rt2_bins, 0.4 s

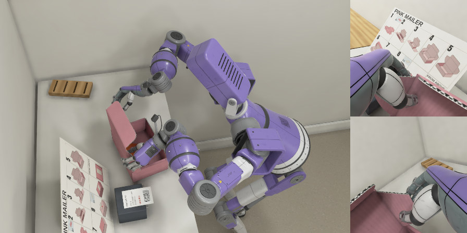R 576 -152 185, 62 46 -64, 58 -81 -2, 24, tips 15 27 124, 22 66 125, 4 66 125, -12 67 122. L 566 100 185, 65 -41 -64, -52 -85 2, 25, tips 15 -26 125, 21 -66 126, 4 -67 125, -12 -69 121. Base. Camera 566 1080 1559, -12 -64 -76, -98 18 1

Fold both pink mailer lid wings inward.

0 111 98 155 130 127 151 192 128 128 128 128 128 128 128 128 128 128 128 128 108 157 155 127 128 106 192 129 127 127 128 128 128 128 128 128 128 129 128 128 128 128
